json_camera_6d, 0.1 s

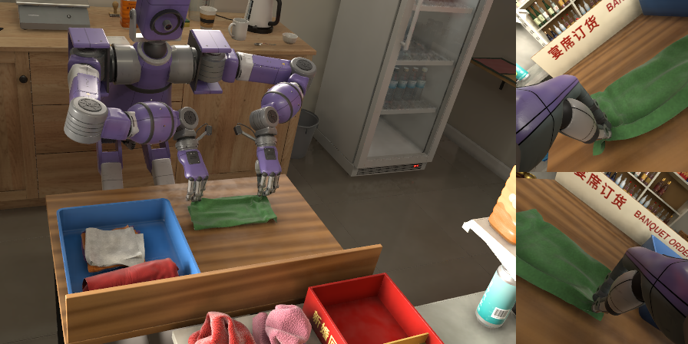R -177 71 1545, -10 88 46, 43 46 -78, 0, tips 15 38 126, 20 51 126, 4 48 126, -13 47 122. L 10 60 1620, -15 88 44, -33 -47 82, 0, tips 15 -41 125, 20 -49 125, 4 -49 126, -13 -47 122. Base. Camera 927, 16 -84 -52
{"right": {"position": [-0.177, 0.071, 1.545], "rotation": [0.895, -0.121, 0.430, 0.434, 0.456, -0.777], "gripper": 0.000, "thumb": [0.015, 0.038, 0.126], "index": [0.020, 0.051, 0.126], "middle": [0.004, 0.048, 0.126], "ring": [-0.013, 0.047, 0.122]}, "left": {"position": [0.010, 0.060, 1.620], "rotation": [-0.932, 0.024, -0.361, -0.330, -0.467, 0.820], "gripper": 0.000, "thumb": [0.015, -0.041, 0.125], "index": [0.020, -0.049, 0.125], "middle": [0.004, -0.049, 0.126], "ring": [-0.013, -0.047, 0.122]}, "base": [0.000, 0.000, 0.000]}

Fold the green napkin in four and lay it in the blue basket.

{"right": {"position": [-0.172, 0.064, 1.535], "rotation": [0.901, -0.128, 0.415, 0.424, 0.469, -0.775], "gripper": 0.000, "thumb": [0.016, 0.059, 0.119], "index": [0.020, 0.041, 0.122], "middle": [0.005, 0.042, 0.123], "ring": [-0.013, 0.047, 0.122]}, "left": {"position": [0.015, 0.053, 1.610], "rotation": [-0.928, 0.023, -0.372, -0.336, -0.481, 0.810], "gripper": 0.000, "thumb": [0.016, -0.059, 0.118], "index": [0.020, -0.041, 0.121], "middle": [0.005, -0.042, 0.123], "ring": [-0.013, -0.047, 0.122]}, "base": [0.000, 0.000, 0.000]}
